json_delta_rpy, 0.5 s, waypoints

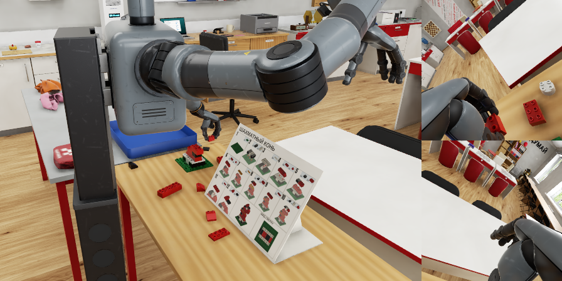R 553 -242 534, 1 0 -100, 100 0 1, 96, tips 17 -13 122, 29 106 123, 6 107 125, -18 107 121. L 379 475 107, 0 1 -100, -95 -31 0, 26, tips 17 -24 123, 25 -67 124, 6 -66 125, -13 -40 60. Base. Camera -75 -977 760, 27 87 -40, 96 -30 0

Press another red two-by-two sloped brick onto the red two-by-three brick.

{"right": {"position": {"x": -0.1, "y": -0.7, "z": -0.6}}, "left": {"position": {"x": -77.8, "y": -20.6, "z": 36.4}, "rotation": {"roll": -0.5, "pitch": 0.2, "yaw": -6.1}, "grip": 0.11, "thumb": {"thumb_x": 3.3, "thumb_y": -29.2, "thumb_z": -10.0}, "index": {"index_x": -0.9, "index_y": 13.9, "index_z": -4.1}, "middle": {"middle_x": 0.0, "middle_y": 15.6, "middle_z": -6.2}, "ring": {"ring_x": -0.1, "ring_y": -1.4, "ring_z": -2.8}}, "base": {"forward": 0.1, "left": 0.0, "turn_left": 0.0}}
